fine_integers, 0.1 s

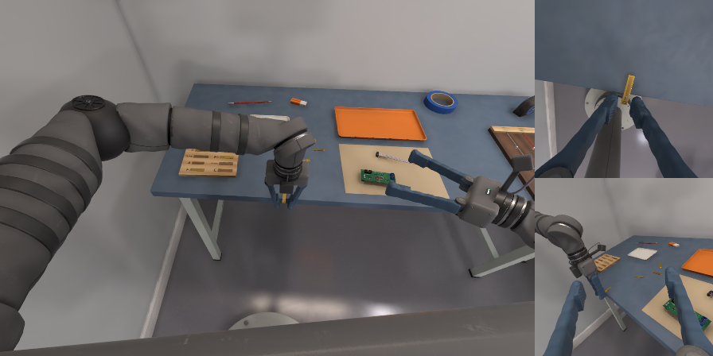R 393 -332 187, 69 70 -18, 69 -71 -14, 124. L 441 -82 9, 0 0 -100, -14 -99 0, 20. Camera 93 -6 617, 58 -5 -81, -8 -100 0
39344,-33182,18719,-19473,-6600,-15256,12400,44136,-8152,932,31333,-2265,-9,2000

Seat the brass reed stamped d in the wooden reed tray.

39339,-33182,18719,-19471,-6601,-15256,12400,44245,-8246,831,31332,-2269,21,800
